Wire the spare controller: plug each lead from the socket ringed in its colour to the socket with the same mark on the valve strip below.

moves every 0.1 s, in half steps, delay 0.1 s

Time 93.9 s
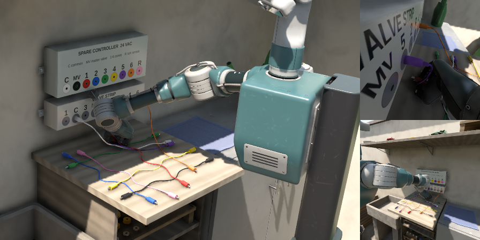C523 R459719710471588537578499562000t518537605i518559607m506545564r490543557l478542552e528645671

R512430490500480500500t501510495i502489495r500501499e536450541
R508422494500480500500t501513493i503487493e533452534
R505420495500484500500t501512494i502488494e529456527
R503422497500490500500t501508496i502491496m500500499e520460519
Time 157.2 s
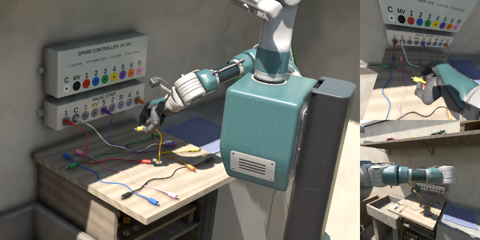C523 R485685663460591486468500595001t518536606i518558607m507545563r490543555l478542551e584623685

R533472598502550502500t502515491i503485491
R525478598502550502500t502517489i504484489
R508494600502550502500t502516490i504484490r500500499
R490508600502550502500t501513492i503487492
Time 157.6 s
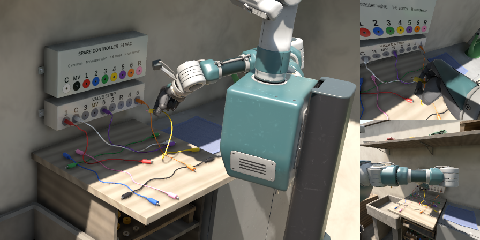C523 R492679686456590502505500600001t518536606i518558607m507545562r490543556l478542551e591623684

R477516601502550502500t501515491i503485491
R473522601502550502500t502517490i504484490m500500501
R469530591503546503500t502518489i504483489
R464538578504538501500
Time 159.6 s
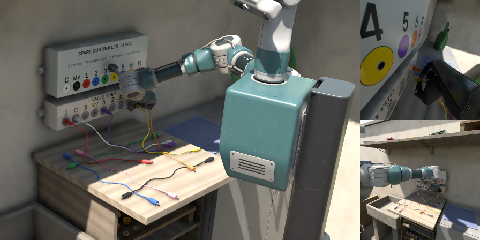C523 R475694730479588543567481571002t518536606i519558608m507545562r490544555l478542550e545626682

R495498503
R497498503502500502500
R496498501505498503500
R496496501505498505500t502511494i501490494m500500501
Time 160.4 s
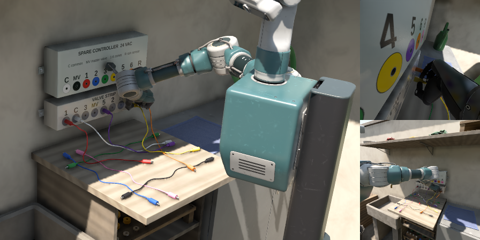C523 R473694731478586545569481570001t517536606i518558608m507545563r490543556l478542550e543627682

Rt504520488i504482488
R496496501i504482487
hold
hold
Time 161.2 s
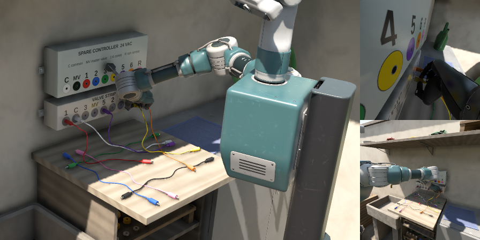C523 R473695732477585547569481569001t517536605i518558608m507545563r490543556l478542550e542628681

R488494506
R487494505
R487496505
R484496507
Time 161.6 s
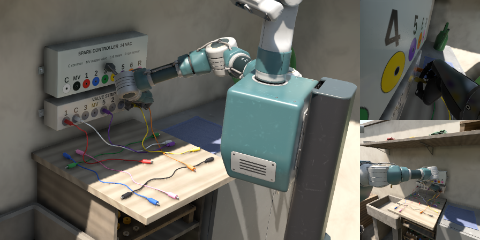C523 R473695732477585547569481569000t516537605i518559608m507545563r490543556l478542550e542628681

R484494509
R482494508
R482496508
hold
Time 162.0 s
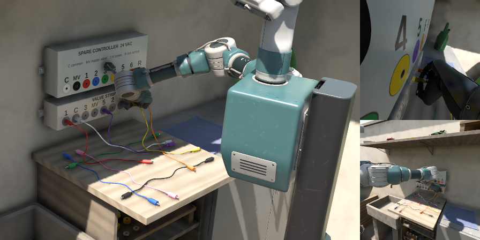C523 R472694733477585547570481569000t515537605i518559608m507545563r490543556l478542550e541628681

hold
R489498504t504514492i503485491
R491498502t501504498i501495498
R494498501t500499500i500500501
Rt500498500i500501500
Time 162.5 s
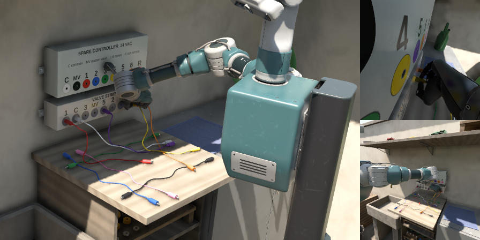C523 R472694733477585547570481569001t515537605i518559607m507545563r490543556l478542550e541628681

R498500498t501498501i500502500
R504498491498500500500t501497500i500502499
R515488481495500505500t500497500i500502499e517488508
R519476471492498508500e530480513
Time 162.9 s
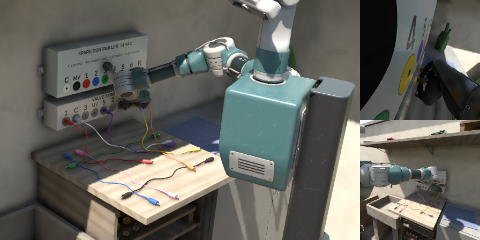C523 R471694733477586546569481570005t515534605i518562608m507545563r490543556l478542550e541628681

R512462456492492508500t501497501i500502500m500499505r500499502l500500503
R502452437492480506500t502497501m500499506r500498506l500499503
R485444421493460505500m500500506r500499505l501498506
R473444410493442503500m500500506r500499503l500499503e557470511
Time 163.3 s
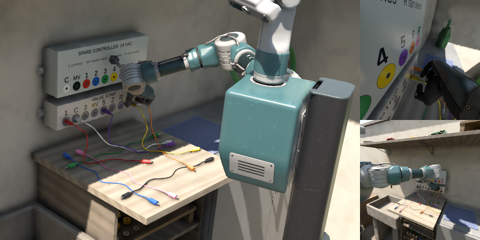C523 R473687724469586540565489575010t516530606i518565607m507544567r490542558l478541553e550623684

R472452416496424501500m500499505r500498503l501498503
R478466425496410501500r500498503l501499503
R488482442496400501500r500499503
R495490458496398501500
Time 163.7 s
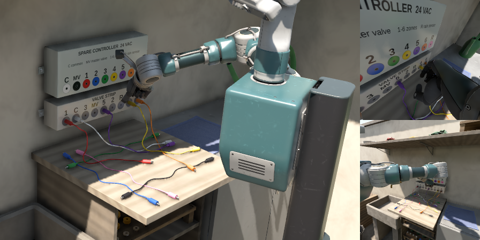C523 R466678706453587515518493598010t517529606i518565608m507544573r490539563l479539557e565619686

R502500472498410500500m500500501r500501501l500500501e579502495
R506504481500426500500r500501501l500500501e553496493
R507508485498434502500r500501501e534494493
R508510490498442502500
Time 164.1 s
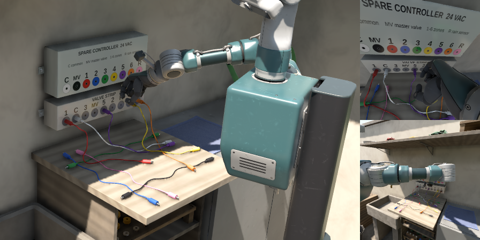C523 R467677698456588483454494589010t517529606i518565608m507543574r490540565l479539559e582619686

R511506496500450502500
R513508497500454500500
R512510494500456500500
R512512492500454500500e493520503
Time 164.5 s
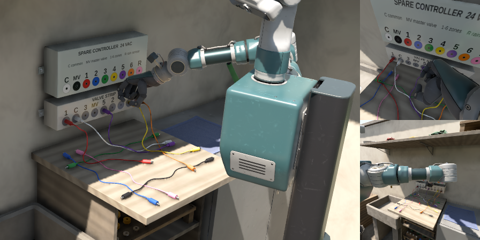C523 R469679697466588466424495564010t517529606i518565608m507543574r490540566l479539560e585619685

R518514492500448498500
R525518489500442498500
R525518487500442500500
R537528482500430500500
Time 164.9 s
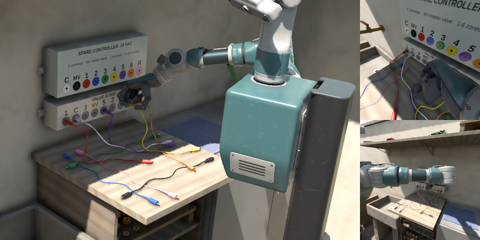C523 R473683695482588456405497532010t517529606i518565608m507543574r490540566l479539560e582623686

R557542476500414498500e452544502
R576554470500410498500e457544501
R592560463500418498500
R598556455502434500500
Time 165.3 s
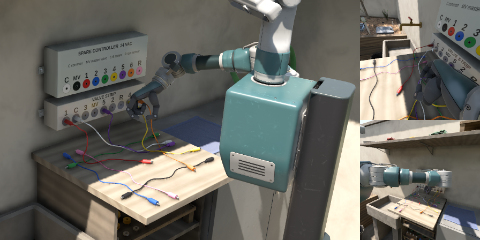C523 R485692691510588453403498476010t517529606i518565608m507543574r490540566l479539560e574630686

R604556448502452498500
R605550446503472497500
R601546443
R585544450
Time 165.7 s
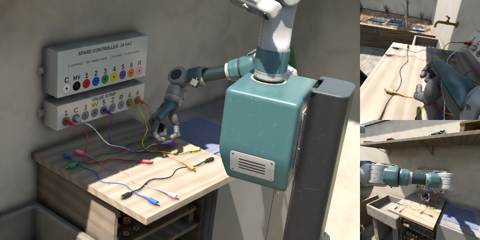C523 R507704681526588461418499442010t517529606i518565608m507543574r490540566l479539560e582632685

R563542459500502500500
R536534475500504500500
R515524489
R503512495
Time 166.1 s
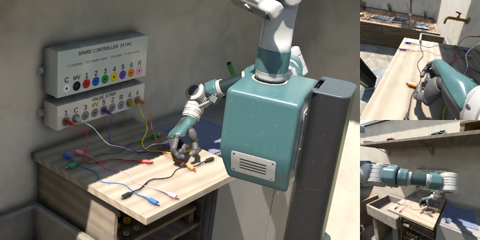C523 R521713673527588461418499443010t517529606i518565608m507543574r490540566l479539560e593631683

R501504496
hold
hold
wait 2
R506502493502498498500
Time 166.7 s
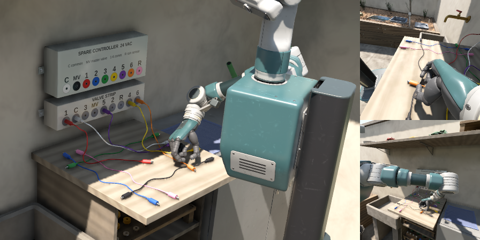C523 R522715673527588461418499443010t517529606i518565608m507543574r490540566l479539560e592631683

R509506488
R514512485500496500500
R516518483500496500500
R511520486500496500500
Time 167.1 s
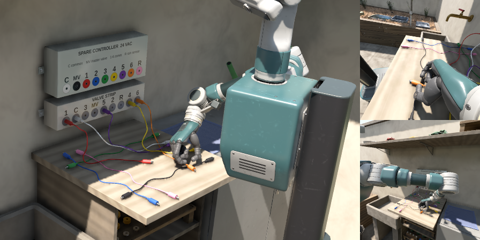C523 R524716671528588462419500442010t517529606i518565608m507543574r490540566l479539560e593631683

R506520491t501502500i500498500
R503516495i500498499m500500499
R503510497i500498500m499500500
Ri500499500
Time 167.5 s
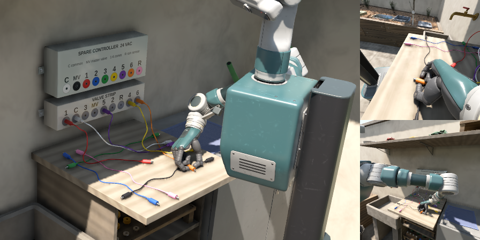C523 R525721669529588462420500440008t517530606i518564607m507543574r490540566l479539560e592632683

Rt500503499i500497499m500500498r500500498l500501498
Rt500506498i500495498m500500497r500500497l501500497
R500502498i500495498m500500497l501500497
Rt500504499i501496499m500500497r500500497l501500497
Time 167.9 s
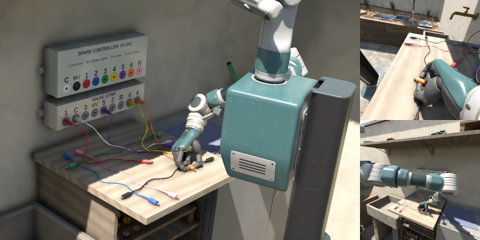C523 R525721669528588462420500440004t518533605i518561606m506543572r490540564l479539558e592632683

Rm500500497r500500497
Rt500503499i500496499m500500497l500500498
Rt500504499i500496499m500500497r500500497l500500498
Rm500500497l500500498
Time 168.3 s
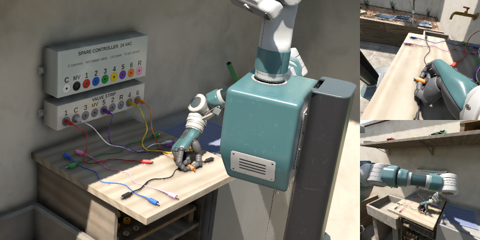C523 R525721669528588462420500440002t518535605i519559606m506543568r491540561l479539555e592632683

hold
Rt500505499i501495499m500501498r499501498l500501498
Rt500506498i501494498m500501498
R500494498t500508497i501493497
R500488498500502500500i501492497m500501499r500501499l500501499
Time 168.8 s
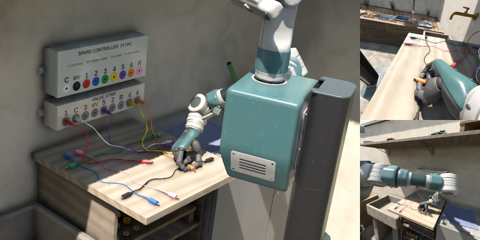C523 R525721669528588462420500440002t518535605i519559607m506544564r490541557l479540552e592632683

R491476496500510500500t501507497i501493497
R479470493502520500500t501504499i501496499r500502499l500501499
R459476489502536500500t501503499i501497499
R443486487500552500500
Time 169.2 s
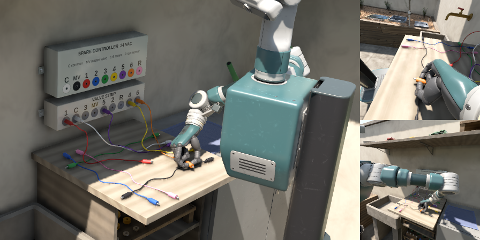C523 R523717669526588461416500446002t518536606i518559607m506545563r490542556l478541551e594631683

R435492487500562500500l500500501
R437498488500560500500t500504498i500496498
R453506489500546500500t500505497i500495497
R471516491500530500500t501506497i501494497
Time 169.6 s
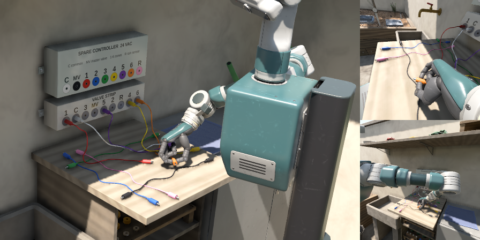C523 R509715667508588454401501484002t518535606i519559608m506545563r490543556l478542551e597629682

R485522493t501505498i501495497l501500500
R495520495502504500500t500503499i500497499
R500512498t500501500i500499500l500500499
Rt500499500i500501500l499500500
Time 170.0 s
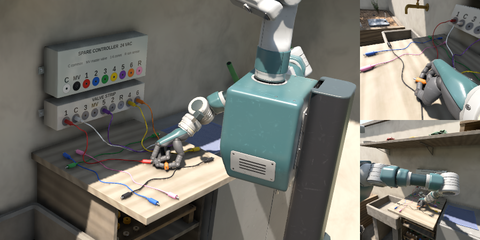C523 R505720666502588453400501498002t518535606i518559608m506545563r490543556l478542551e595631682

hold
Rt500498499i500502499
Rt500497500i500502500l501500500
Rt500494502i499506500m500499502r500499502l501500501
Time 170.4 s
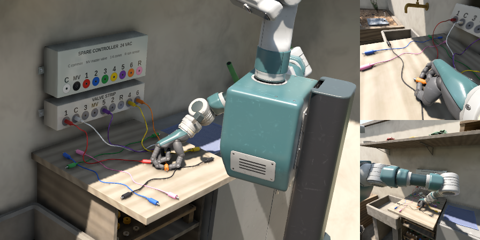C523 R505720666502588453400501498005t517534606i518561608m506545563r490543556l477542551e595631682

Rt500495501m500499505l501499503
Rt500497500m500500506r500498506l501498505
Rm500500506r500499504l500499503
Rm500500505l501498503
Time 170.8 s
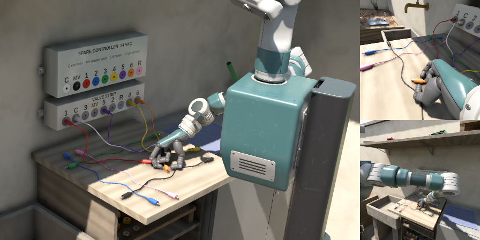C523 R505720666502588453400501498013t517528607i517566608m506544567r490541559l478540554e595631682

Rm500499505r500500502l501499503
Rl501499503
R500494498r500500502
R500488498r500499503l500500502
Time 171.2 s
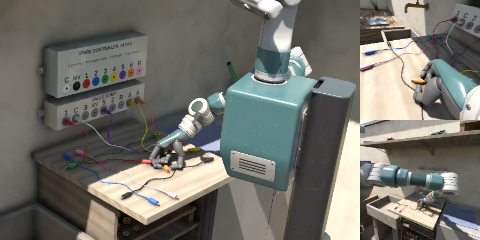C523 R505720666502588453400501498013t517528606i517567608m506543574r490541563l479539558e595631682

R501476506t500503499i500497499l500500501
R499468512t500501500i500498500r500500502
R499472512t500503499i500497499r500501500
R500484508t501505498i501495498m500500497r500500497l501501498
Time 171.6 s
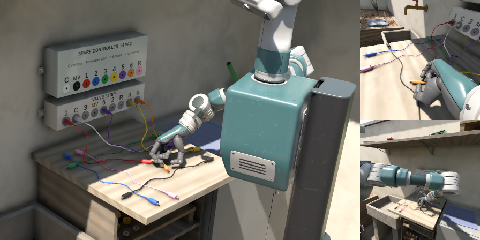C523 R505716668502588453400501498010t517529606i517565607m506543574r490540566l479539560e596630682

R501492506t500499500i500500501m500500501r499500500l500501500
Ri500502501m500500501r500500501l500500501
hold
Rt500499501
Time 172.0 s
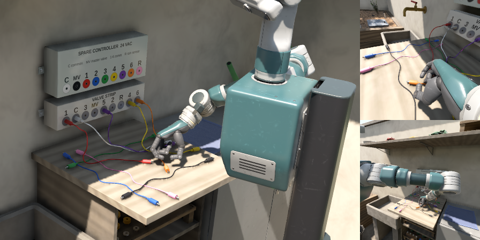C523 R505714670502588453400501498009t518530606i518564608m506543574r490540565l479539559e597629682

R499498496
R494490490500498500500
R488476481500494502500
R473452465500488502500
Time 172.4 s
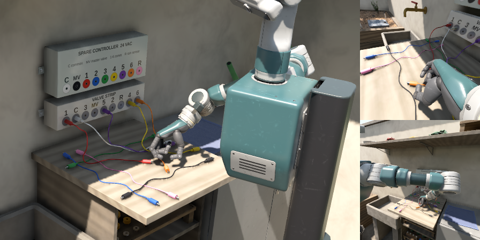C523 R504713669502588453400501497011t518529606i518565608m506543574r490540566l479539560e597629682

R460430450500484500500
R454416438
R453410434500500500500
R460418433500516500500
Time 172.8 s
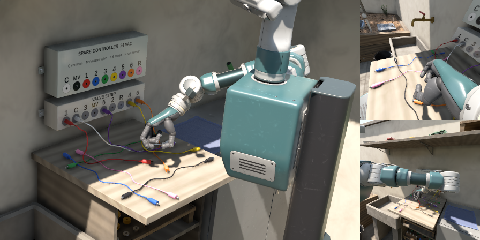C523 R496698658506588453401501489011t518529606i518565608m506543574r490540566l479539560e594629683

R466434433500532500500
R476460441500542500500
R485488449498544500500
R488504454498542500500
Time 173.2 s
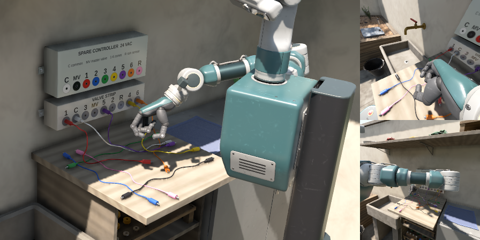C523 R489686646495589454401501513011t518529606i518565608m506543574r490540566l479539560e594627683

R488516452500540500500
R487534450500540500500
R485548447500538502500
R483560447500534502500
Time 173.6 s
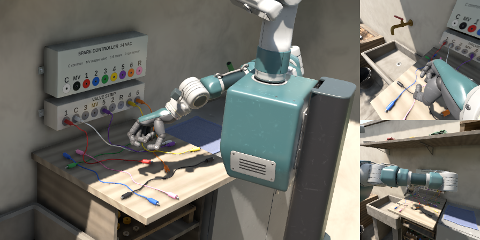C523 R485692636482588457409501541011t518529606i518565608m506543574r490540566l479539560e590630684

R478576442502528502500
R478584442502522502500
R482578453500514500500
R491560469500506500500
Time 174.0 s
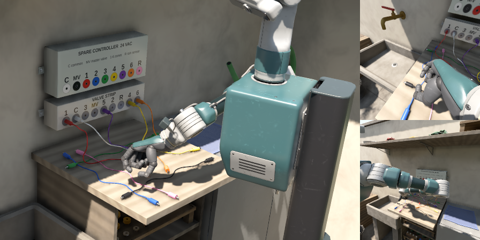C523 R480708624473588461418500557011t518529606i518565608m506543574r490540566l479539560e576644683

R497536485
R501518496
hold
hold
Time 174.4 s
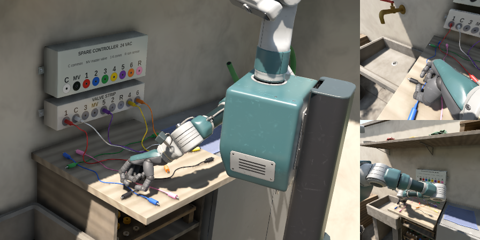C523 R480715622472588461419500558011t518529606i518565608m506543574r490540566l479539560e572652681

hold
R497502493
R494508490
R489514487502502500500
R487518487
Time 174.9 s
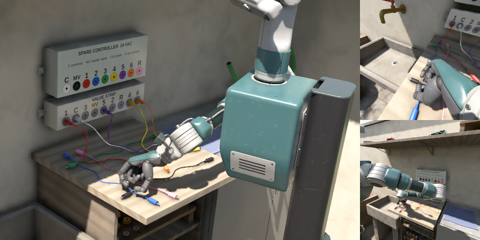C523 R479716621472588461419500558011t518529606i518565608m506543574r490540566l479539560e571653681

R492520488
R497520493500500498500t500502500i500498500
R501514496t500503499i500498499l500500499
R500510498t500502500i500498500
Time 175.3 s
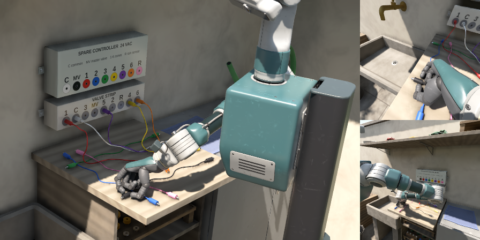C523 R477720619472588462419500559010t518529606i518565608m506543574r490540566l479539560e568657679

Rt500501499i500498499
Rt500503499i500497499m500500498r500500498l501500498
Rt500505498i501495498m500500497r500500497l501500497
Rt500505499m500500497
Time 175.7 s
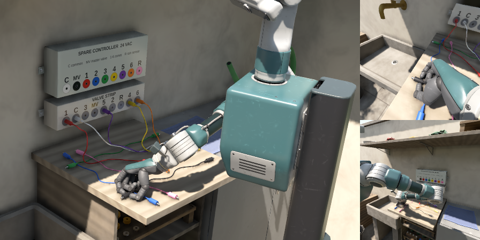C523 R477721619473589463419500559006t518532605i518562607m506543574r490540565l479539559e568657679

Rt500504499i500496499m500500497r500500497l501500497
R503502497i500496499m500500497r500500497
Rt500503499m500500497r500500497l500500498
Rt500504499m500500497r500500497l500500498
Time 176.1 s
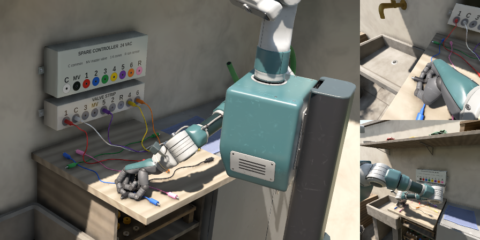C523 R477721620473589463419500559001t518535605i518560606m506543569r490540562l479539555e568657679

Ri501495499m500500497l500501498
Rm500500497r500501497l500501498
Rt500504499m500500497
hold
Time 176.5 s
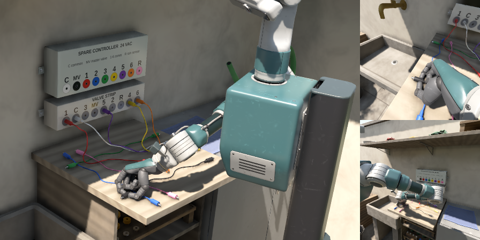C523 R477721620473589463419500559001t518535605i519559607m506543565r490541559l479540553e568657679

Rt500505498m500501499r499501498l500501499
R503500497t501510496i502491496r499502499l500501500
R504494499t502516491i503485491m500501501
R503478503500502500500t502518490i503483490m500501500
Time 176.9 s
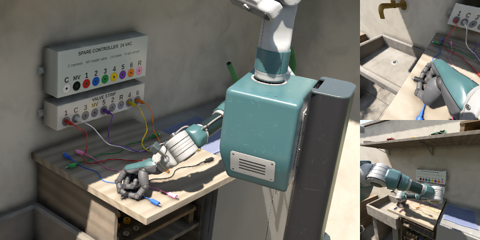C523 R477721620473589462419500559001t518536605i519559607m506544563r490542557l478541551e568657679

R497454512500508500500t502514492i502486492m500501499r500500499l500501499e504474511
R491434521500516500500t501509495i502490495m500501498r500501498e499466514
R487418532502526500500t501507496i502492496
R484408544502534500500i501492496
